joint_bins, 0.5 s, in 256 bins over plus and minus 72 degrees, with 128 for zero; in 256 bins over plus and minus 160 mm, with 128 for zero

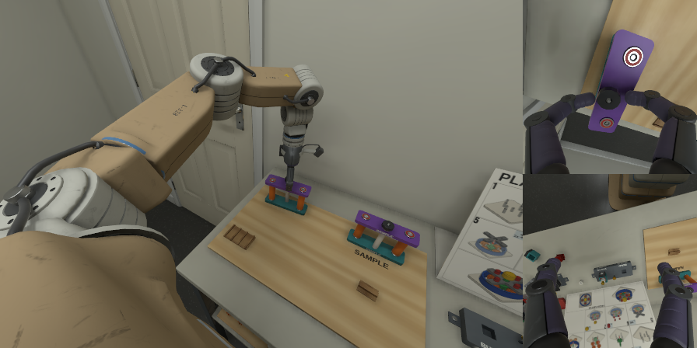R joints 145 29 -110 108 -83 46 74, 337 -231 308, 0 0 -100, 0 100 0, 126, tips 0 -74 146, 0 74 147. L joints 107 33 -117 61 -80 20 158, 485 383 108, 0 0 -100, -75 -66 1, 35, tips 0 26 130, 0 -25 131. Torso joints 468. Base. Head 48 39. Camera 82 65 549, 52 58 -63, 75 -67 0

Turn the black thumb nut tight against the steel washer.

128 128 128 128 128 128 128 255 128 128 128 128 128 128 128 128 128 127 128 129 127 45 128 124 128 128 134 128 128 128 128 128 128 128
